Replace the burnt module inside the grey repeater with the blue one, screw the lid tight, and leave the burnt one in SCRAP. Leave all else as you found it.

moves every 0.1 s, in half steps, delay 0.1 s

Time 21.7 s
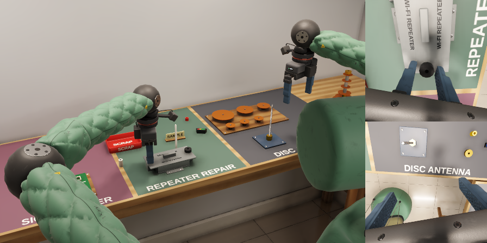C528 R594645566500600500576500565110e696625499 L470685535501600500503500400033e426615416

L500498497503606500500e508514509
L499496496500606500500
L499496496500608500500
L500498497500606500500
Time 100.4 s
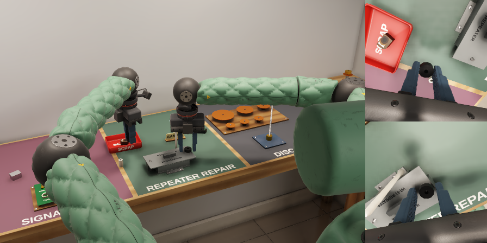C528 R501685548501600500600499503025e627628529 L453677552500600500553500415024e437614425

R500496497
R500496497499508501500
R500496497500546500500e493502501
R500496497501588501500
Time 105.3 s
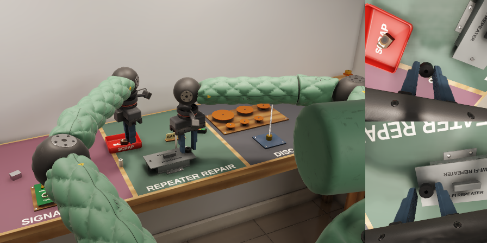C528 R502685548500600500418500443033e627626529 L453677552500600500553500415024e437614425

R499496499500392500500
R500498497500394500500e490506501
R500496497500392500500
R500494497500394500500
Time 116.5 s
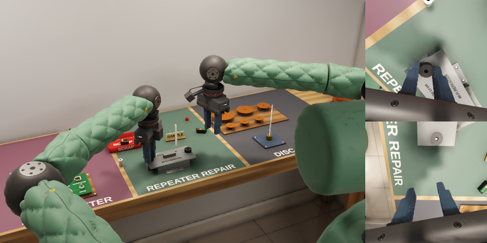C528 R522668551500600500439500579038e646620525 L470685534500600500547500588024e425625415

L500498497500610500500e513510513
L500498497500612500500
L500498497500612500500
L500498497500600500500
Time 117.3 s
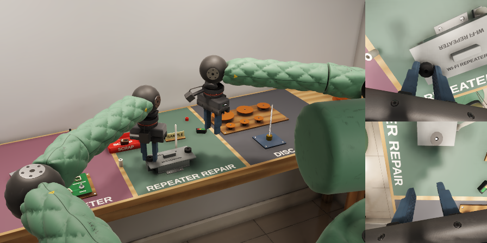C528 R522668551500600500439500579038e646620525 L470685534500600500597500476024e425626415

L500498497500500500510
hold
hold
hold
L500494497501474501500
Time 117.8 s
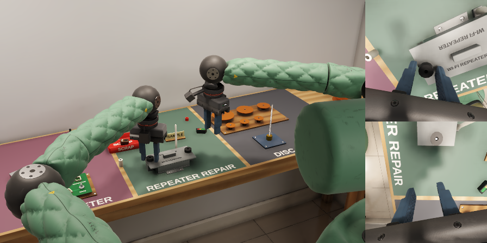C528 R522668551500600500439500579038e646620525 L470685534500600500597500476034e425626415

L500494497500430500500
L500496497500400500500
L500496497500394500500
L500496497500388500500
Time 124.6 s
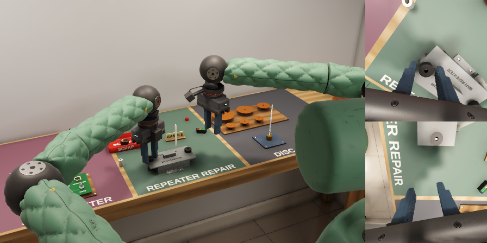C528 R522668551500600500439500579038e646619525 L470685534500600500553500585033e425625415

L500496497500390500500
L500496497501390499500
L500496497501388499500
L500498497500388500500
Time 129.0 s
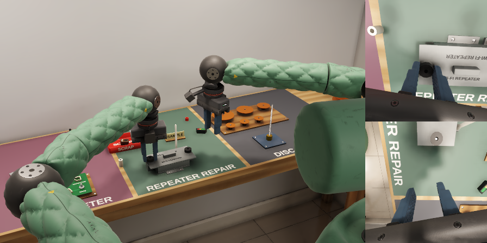C528 R522668551500600500439500579038e646620525 L470685535501600500599499513023e424626415

L500496497501566501500
hold
hold
L500496497500500500500
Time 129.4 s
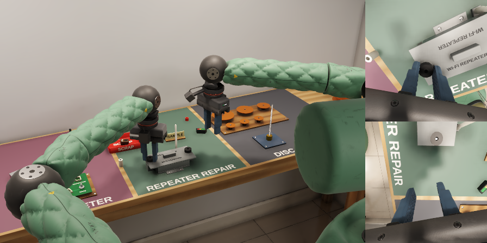C528 R522668551500600500439500579038e646620525 L470685535500600500597500474023e424627415

hold
L500496497500500500510
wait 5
L500496497500500500500
hold
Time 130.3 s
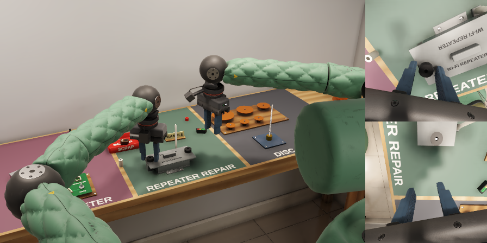C528 R522668551500600500439500579038e646620525 L470685534500600500597500474033e425627415

L500496497500492500500
L500496497500456500500
L500498497500416500500
L500498497500394500500
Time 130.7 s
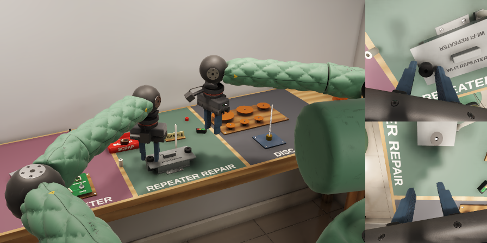C528 R522668551500600500439500579038e646620525 L470685535500600500599500487033e425626415

L499496496500392500500
L500496497500392500500
L500496497501394499500e513500513
L500496497501394499500
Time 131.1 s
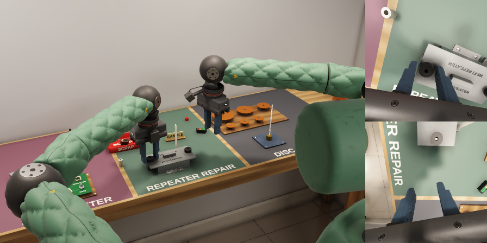C528 R522668551500600500439500579038e646620525 L470685534500600500578500562033e425626416

L499494496500392500500
L500496497500392500500
L500498497500392500500
L500498497500392500500
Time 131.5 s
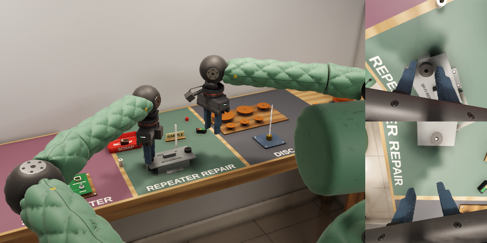C528 R522668551500600500439500579038e646620525 L470685534500600500510500600033e425624415

L500496497500392500500
L500496497501394499500
L500496497503392500500
L500496497500392500500
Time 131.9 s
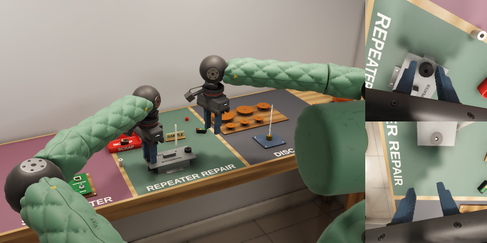C528 R522668551500600500439500579038e646620525 L470685534500600500434500576033e425623415

L500496497500392500500
L500496497500392500500
L500496497500390500500e513496510
L500498497500392500500
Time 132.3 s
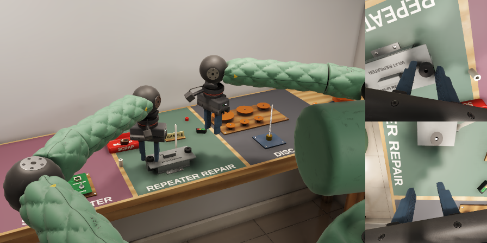C528 R522668551500600500439500579038e646620525 L470685534500600500400500505033e425622415

L500496497500394500500
L500498497500394500500
L500496497500392500500
L500496497500392500500
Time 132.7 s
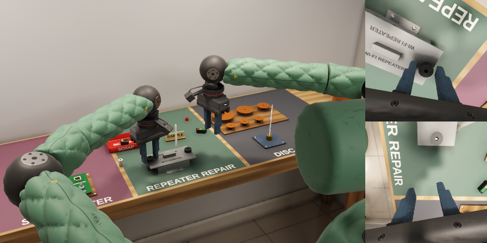C528 R522668551500600500439500579038e646620525 L470685534500600500427500432033e425619415

L500496497500400500500
L500496497500436500500
hold
hold
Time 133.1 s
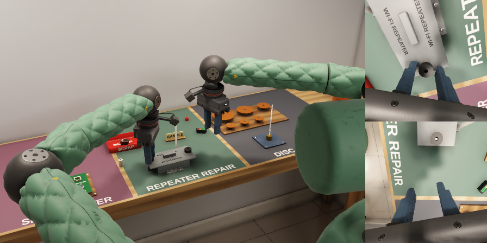C528 R522668551500600500439500579038e646620525 L470685534500600500486500401033e426617416

L500496497500500500467
hold
hold
L500498497
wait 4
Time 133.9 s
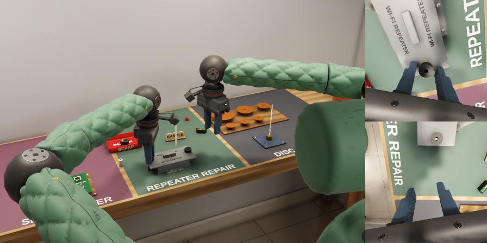C528 R522668551500600500439500579038e646620525 L470685534500600500488500401024e426617416

hold
hold
L500496497503546500500
L500496497503594500500
L500496497500610500500
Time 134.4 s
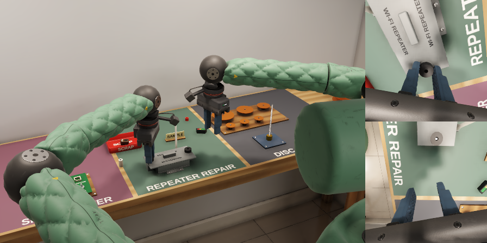C528 R522668551500600500439500579038e646620525 L470685534500600500475500403023e426618415

L500496497500612500500
L500496497500612500500
L500496497500610500500
L500496497500610500500
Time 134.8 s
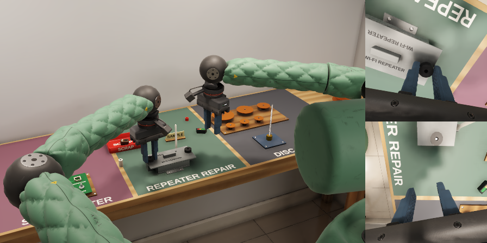C528 R522668551500600500439500579038e646620525 L470685534500600500411500454023e425620415

L500496497500612500500
L500496497500612500500e513512513
L500496497500614500500
L500496497500612500500
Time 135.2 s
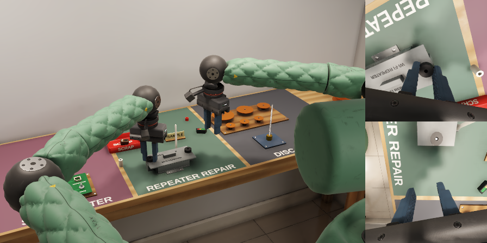C528 R522668551500600500439500579038e646620525 L470685534500600500406500534023e425622415

L500496497501610501500
L500496497501610501500
L500496497501610501500
L500496497501612501500
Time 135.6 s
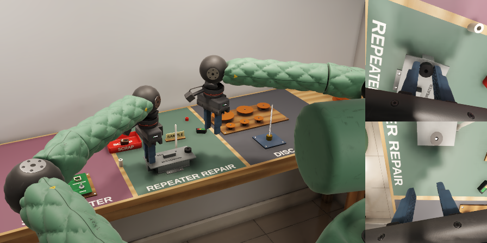C528 R522668551500600500439500579038e646620525 L470685534500600500463500593023e425623415

L500496497500612500500
L500496497500614500500
L500496497500606500500
L500496497500582500500
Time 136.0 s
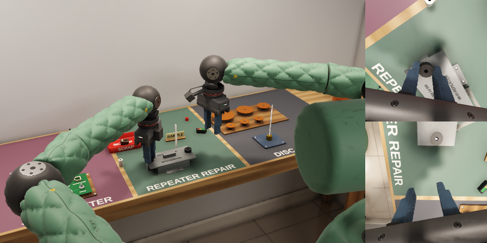C528 R522668551500600500439500579038e646620525 L470685534500600500545500589023e425625415

L500496497500562500500
L500496497500550500500
L500496497500548500500
L500496497500548500500
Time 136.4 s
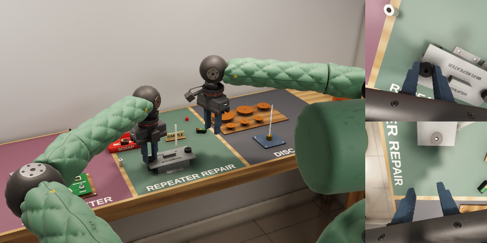C528 R522668551500600500439500579038e646620525 L470686534500600500583500555023e425626416

L500496497500546500500
L500496497500538500500
L500496497500526500500
L500496497500518500500
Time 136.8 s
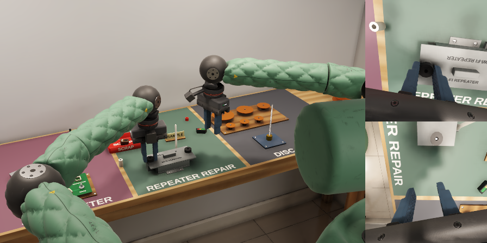C528 R522668551500600500439500579038e646620525 L470685534500600500596500527023e425626416

L500496497501518499500
L500496497500494500500
L500496497500488500500
hold
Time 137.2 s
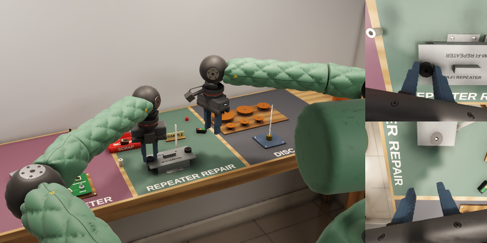C528 R522668551500600500439500579038e646620525 L470685534500600500598500521023e425627416

hold
hold
L500496497500498500515
hold
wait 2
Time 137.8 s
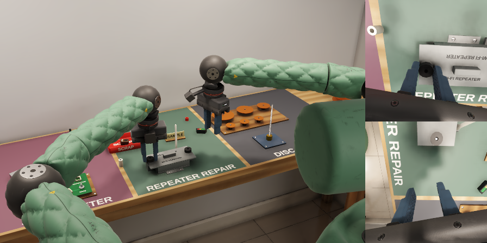C528 R522668551500600500439500579038e646620525 L470685534500600500597500523035e425626416

hold
hold
L499478496
L494458491500498500500
L475444477501492501500
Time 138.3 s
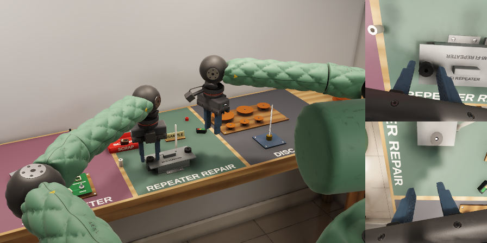C528 R522668551500600500439500579038e646620525 L470684534500600500597500523038e425626416

L455444462500488500500
L440446452501488499500
L436454451501488499500
L450466460500490500500
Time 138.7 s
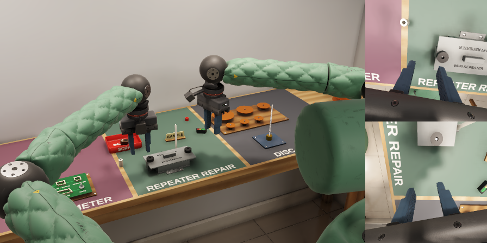C528 R522668551500600500439500579038e646620525 L462673528500600500595500530038e418620408

L464476471499494501500
L485488484
L494494494500498500500
hold
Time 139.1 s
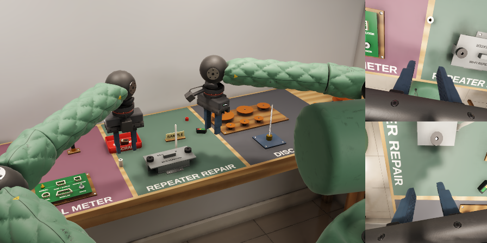C528 R522668551500600500439500580038e646620525 L454668521499600500594500535038e412618401

hold
hold
hold
hold
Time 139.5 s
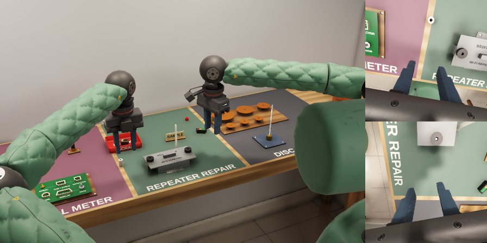C528 R522668551500600500439500579038e646620525 L453668522500600500594500535038e412618401

hold
hold
hold
hold
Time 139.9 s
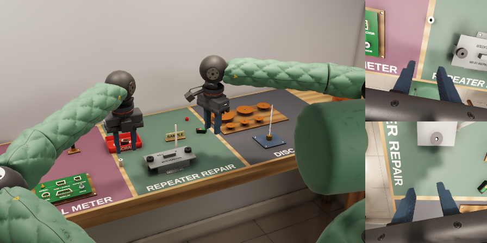C528 R522668551500600500439500579038e646620525 L453668522500600500594500535038e412618401

hold
hold
